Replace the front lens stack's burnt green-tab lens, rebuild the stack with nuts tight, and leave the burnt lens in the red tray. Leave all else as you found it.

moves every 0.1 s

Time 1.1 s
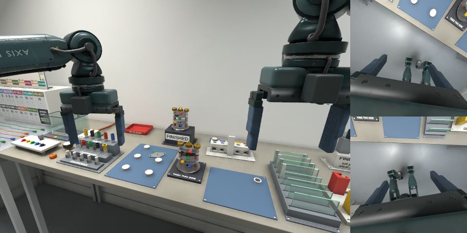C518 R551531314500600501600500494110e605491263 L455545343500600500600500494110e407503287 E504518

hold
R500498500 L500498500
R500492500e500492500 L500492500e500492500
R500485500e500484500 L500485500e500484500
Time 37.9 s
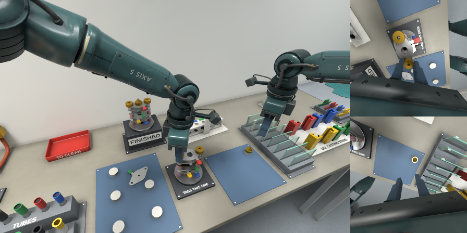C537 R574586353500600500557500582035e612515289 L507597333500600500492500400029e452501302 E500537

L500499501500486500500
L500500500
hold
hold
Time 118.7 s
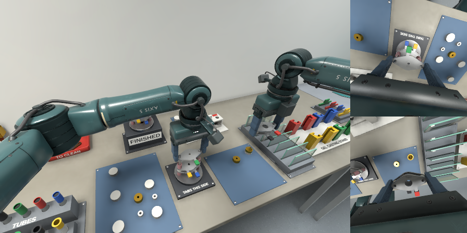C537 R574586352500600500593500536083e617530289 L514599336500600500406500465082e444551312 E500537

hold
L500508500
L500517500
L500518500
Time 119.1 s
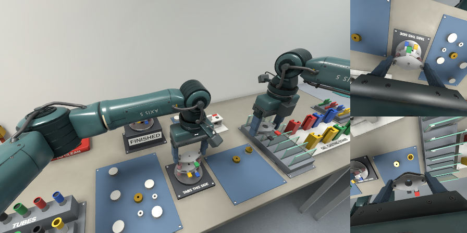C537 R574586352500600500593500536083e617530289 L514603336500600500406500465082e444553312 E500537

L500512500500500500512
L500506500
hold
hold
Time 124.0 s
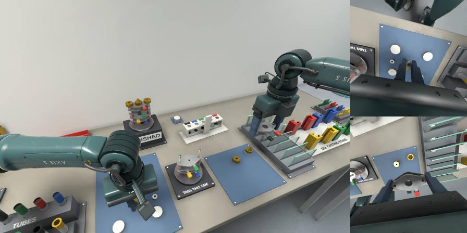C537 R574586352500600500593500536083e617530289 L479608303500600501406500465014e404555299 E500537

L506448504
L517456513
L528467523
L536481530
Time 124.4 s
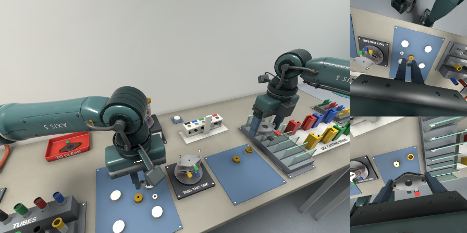C537 R574586352500600500593500536083e617530289 L486590309500600500406500465014e412545304 E500537

L540492533
L542499535500500500500
L543500536
L542501535
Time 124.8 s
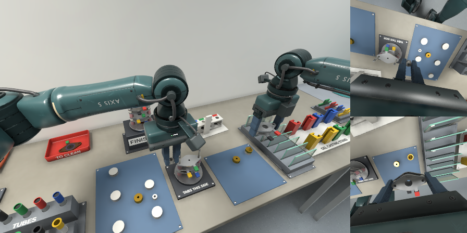C537 R574586352500600500593500536083e617530289 L503587323499600499406499465014e430543311 E500537

L542502534
L540505534
L536508531
L523513520
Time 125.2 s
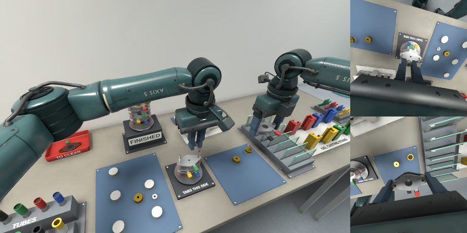C537 R574586352500600500593500536083e617530289 L520589336499600499406499465014e449542313 E500537

L510515510
L502512504
L500505501
hold
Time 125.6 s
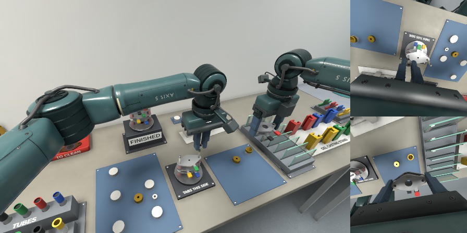C537 R574586352500600500593500536083e617530289 L522593339500600500406500465014e453544313 E500537

hold
hold
L500502500
L500505500
L500506500
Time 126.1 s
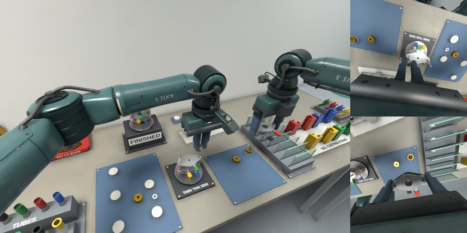C537 R574586352500600500593500536083e617530289 L522594339500600500406500465014e452544313 E500537

L500505500
L500504500
L500503500
hold
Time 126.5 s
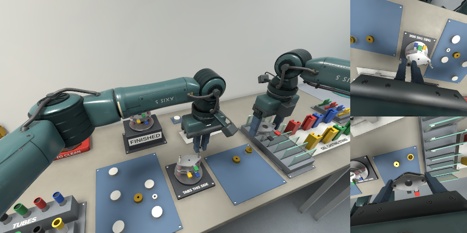C537 R574586352500600500593500536083e617530289 L522596339500600500406500465014e452545313 E500537

hold
hold
L500504500
L500507500
L500508500
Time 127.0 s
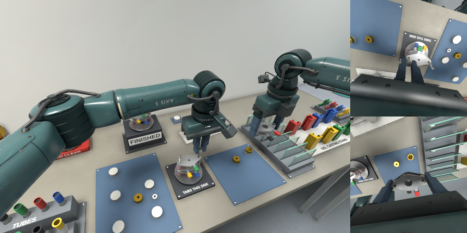C537 R574586352500600500593500536083e617530289 L522597339500600500406500465014e452546312 E500537

L500505500
L500503500
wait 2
L501503501
L502502501
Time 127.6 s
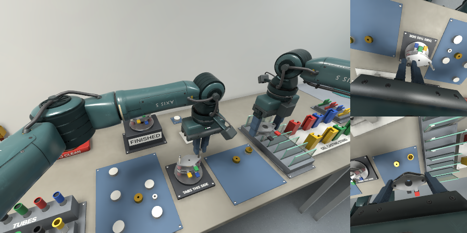C537 R574586352500600501593500536083e617530290 L522598339500600500406500465014e453546313 E500537

L501502502
L499502501
hold
L498502499
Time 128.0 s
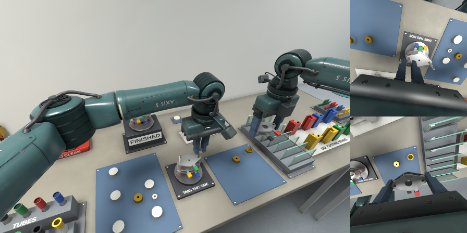C537 R574586352500600500593500536083e617530290 L522598339500600500406500465014e452546313 E500537

L499502498
L500502498
L501500499
L502500499
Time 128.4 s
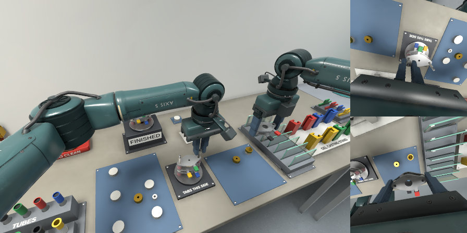C537 R574586352500600500593500536083e617530289 L522599339500600500406500465014e452546312 E500537

L502500500
hold
L501500500
L500501500
hold
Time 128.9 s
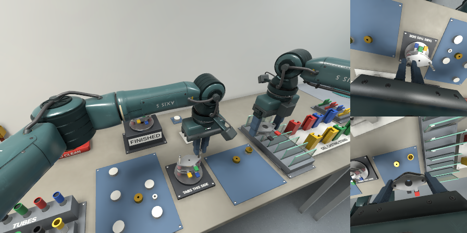C537 R574586352500600500593500536083e617530289 L522599339499600500406499465014e453546312 E500537

hold
hold
L500507500
L500514500
L500515500
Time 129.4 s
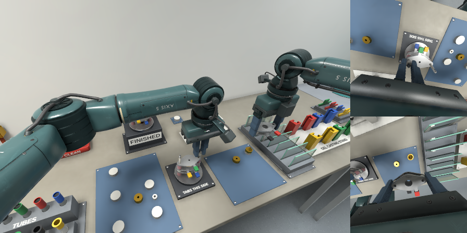C537 R574586352500600500593500536083e617530289 L522602339500600500406500465014e452548312 E500537

L500511500500500500512
L500506500
hold
hold
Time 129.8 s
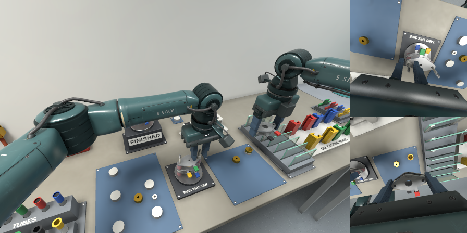C537 R574586352500600500593500536083e617530289 L522605339500600500406500465026e452550312 E500537

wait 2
L500494500
L500487500
L500481500
L500477499
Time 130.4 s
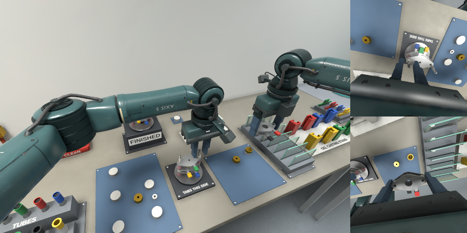C537 R574586352500600500593500536083e617530289 L522600339500600500406500465026e452547312 E500537

L500475499
L498475499
L489479493
L479484486
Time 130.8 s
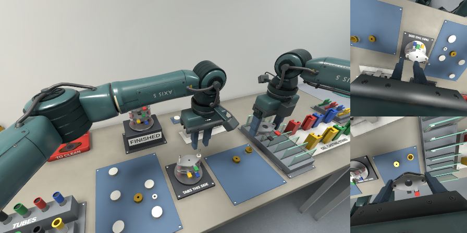C537 R574586352500600500593500536083e617530289 L521590338500600500406500465026e450542313 E500537

L467493478
L460499472
L456503469
L456505469
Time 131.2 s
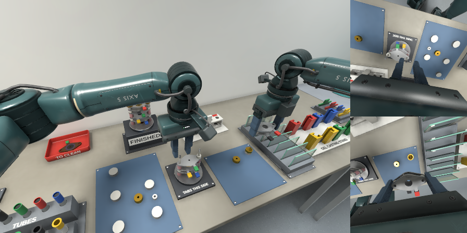C537 R574586352500600500593500536083e617530289 L505588327500600500406500465026e432543312 E500537

L457510471
L461518474
L472533481
L485545489
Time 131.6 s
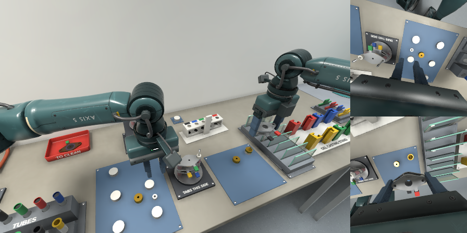C537 R574586352500600500593500536083e617530290 L490596317500600500406500465026e416548306 E500537

L494551496
L498548499500500500500
L500537500
L500524500
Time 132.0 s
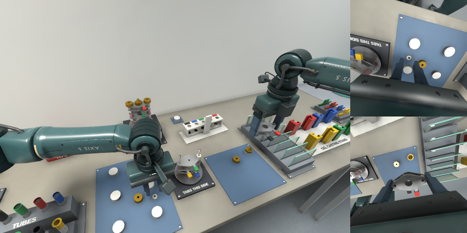C537 R574586352500600500593500536083e617530289 L488615315500600500406500465026e414558303 E500537

L500511500
L500504500
hold
hold
hold
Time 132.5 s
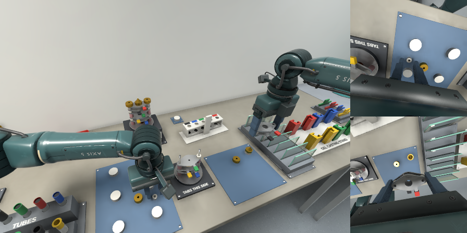C537 R574586352500600500593500536083e617530289 L488618315500600500406500465026e414559303 E500537

L500506499
L499513499
L499514500
L500509500
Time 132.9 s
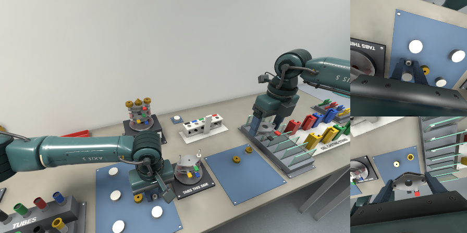C537 R574586352500600500593500536083e617530289 L488623315500600500406500465026e414561302 E500537

L500505500
L500502500
hold
L500500500500500500483
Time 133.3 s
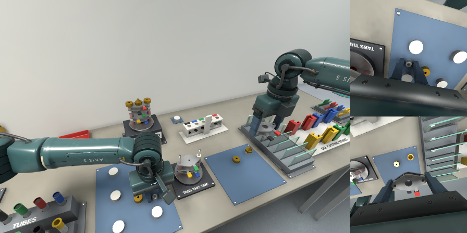C537 R574586352500600500593500536083e617530289 L488624315500600500406500465024e414562302 E500537

hold
hold
hold
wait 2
L500488500
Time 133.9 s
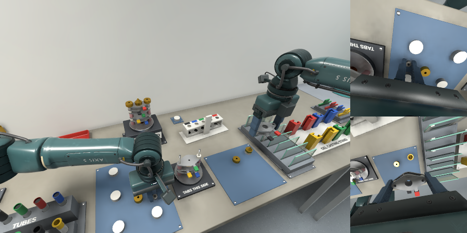C537 R574586352500600500593500536083e617530289 L488624315500600500406500465014e414562302 E500537

L500476500
L500462500
L500455499
L500449500
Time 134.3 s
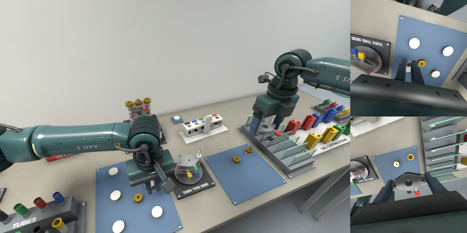C537 R574586352500600500593500536083e617530289 L488610315500600500406500465014e414555304 E500537

L501450501
L508453507500499500500e508472508
L516461514e520475511
L526476524
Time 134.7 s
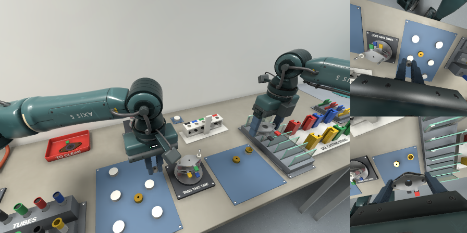C537 R574586352500600500593500536083e617530290 L491590318500600500407500464014e418544307 E500537

L533491531
L535502532
L531509528
L520514519
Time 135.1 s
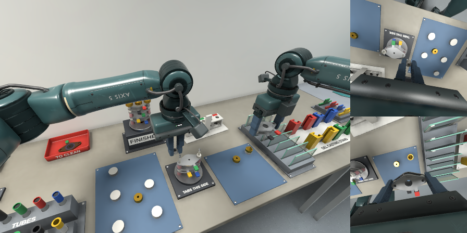C537 R574585352500600500593500536083e617530289 L505588331500600500407500464014e433542312 E500537

L508515509
L501511502
hold
L500501500
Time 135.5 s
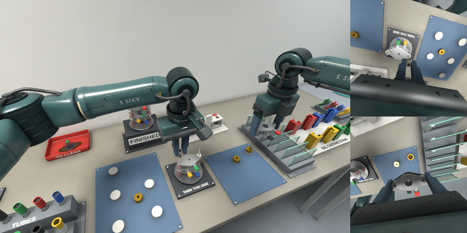C537 R574585352500600500593500536083e617530289 L507592333500600500407500464014e435544312 E500537

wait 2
L500501501
L500502502
L500505501
L500506500
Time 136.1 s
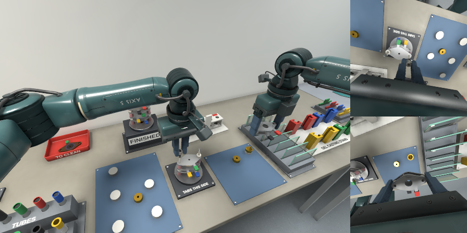C537 R574586352500600500593500536083e617530289 L507594333500600500407500464014e435545312 E500537

L500505500
L500504500
hold
hold
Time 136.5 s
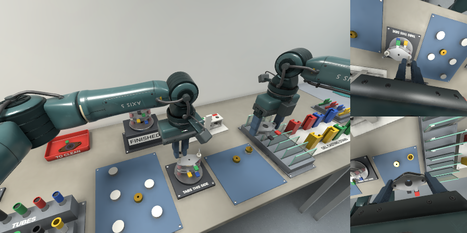C537 R574585352500600500593500536083e617530289 L507595333500600500407500464014e435546312 E500537

hold
L500503500
L499507501
L499508501
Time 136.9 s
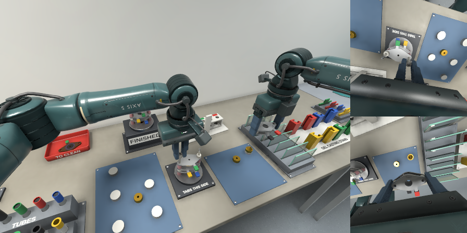C537 R574585352500600500593500536083e617530289 L507597333500600500407500464014e435546312 E500537

L500505500
L500503500
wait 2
L499502500
L498501500
hold
L499501499
L501501499
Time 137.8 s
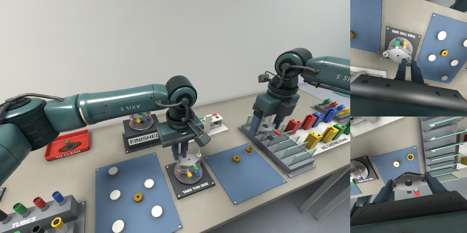C537 R574585352500600500593500536083e617530289 L507598333500600500407501464014e435547312 E500537

hold
L502501501
L501501502
L500500502
L499500502
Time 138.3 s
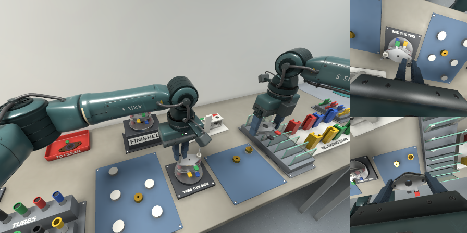C537 R574585352500600500593500536083e617530290 L507598333500600500407500464014e435547312 E500537

L499500501
L498500501
L499501500500500500500
L500501500
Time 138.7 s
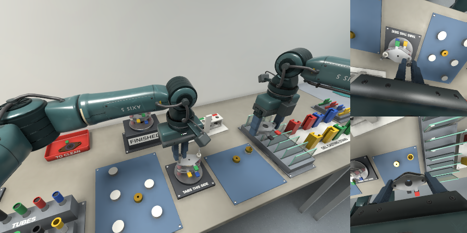C537 R574585352500600500593500536083e617530289 L507598333500600500407500464014e435547312 E500537

hold
hold
L500508501
L500515501
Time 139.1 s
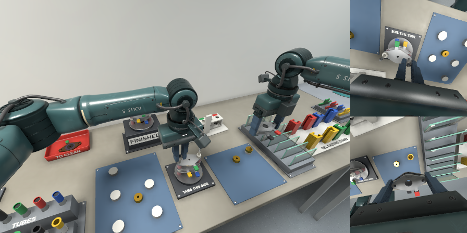C537 R574585352500600500593500536083e617530290 L507600333500600500407500464014e435548312 E500537

L500516501
L500511501500500500512
L500506501
hold
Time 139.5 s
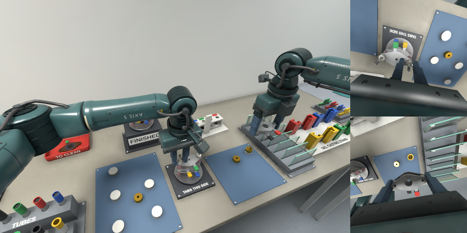C537 R574585352500600500593500536083e617530289 L507604334500600500407500464026e435550311 E500537

hold
L500500499
hold
hold
L500494500
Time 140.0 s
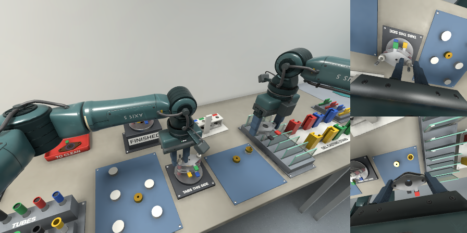C537 R574585352500600500593500536083e617530289 L507604334500600500407500464026e435550311 E500537

R498499499 L500487500
R488499497 L500480500
R475499494 L500476500
R462500491 L500474500
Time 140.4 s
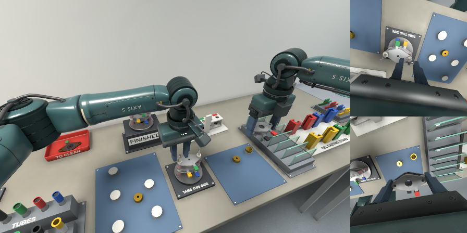C537 R569585351500600500593500536083e615529291 L507597334500600500407500464026e435547312 E500537

R453500488e483493515 L498475498500499500510
R448499487 L488480492500494500500
R447498487 L476485486500489500500
R447499487 L464493478500482500500
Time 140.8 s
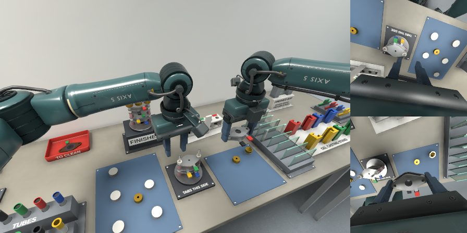C537 R548586346501600501593499536083e607528298 L502589331500600500410500457036e430543311 E500537

R447500487 L456500473500476500500
R448500487 L454509471500474500500
R449500487 L456517472499473500500
R452504488499500501500e465498516 L463530477499473500500
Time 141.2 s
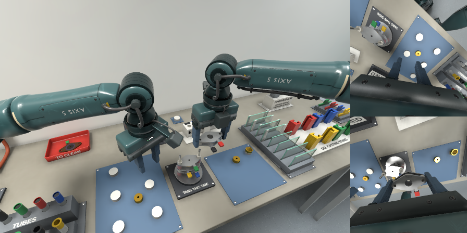C537 R526586340501600501593499536083e594527306 L484591319500600501431501427036e411546304 E500537

R458510490 L473542483499474500500
R474515494 L485549491499479500500
R490516497 L494550496500484500500
R499510499 L499539500500491500500
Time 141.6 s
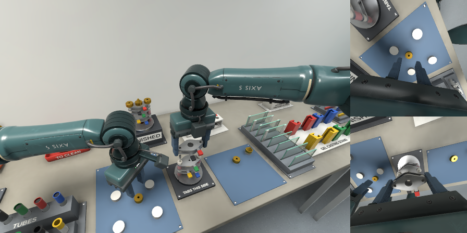C537 R514592337500600500593500536083e585529310 L476611314500600500457500410036e403556297 E500537

L500526500
L500512500
hold
L500500500
L500500500
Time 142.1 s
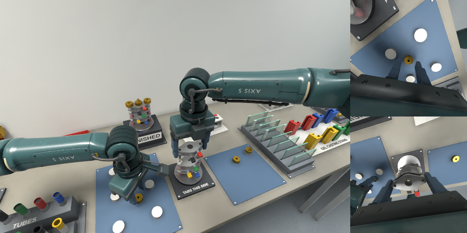C537 R514593337500600500593500536083e585530310 L476618314501600500460500408036e403559296 E500537

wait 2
R500502500
R500504500
R500505500
R500504500
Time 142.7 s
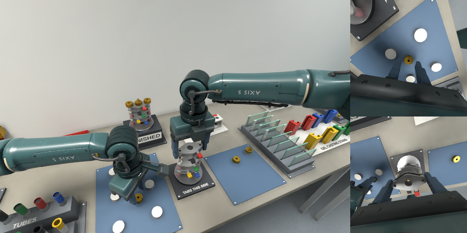C537 R514594337500600500593500536083e585530310 L476618314501600500460500408036e403559296 E500537

R500503500
R500502500
R499501501
R499500502
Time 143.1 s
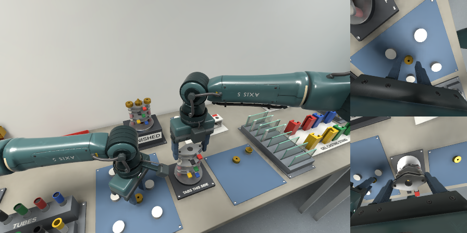C537 R514595337500600500593500536083e584531310 L476618314501600500460500408036e403559296 E500537

R499499502
hold
hold
R500502501
R500504500
